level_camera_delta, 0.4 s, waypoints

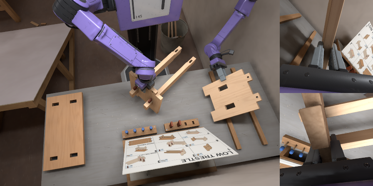R -3 817 372, -1 100 2, 70 -1 72, 23. L 445 889 454, 18 4 -98, -75 -64 -16, 18. Base. Camera 1031, -4 92 39, 100 4 0

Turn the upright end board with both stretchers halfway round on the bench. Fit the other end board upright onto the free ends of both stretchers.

R476497519502541498477 L449483562502502458483 B500500500
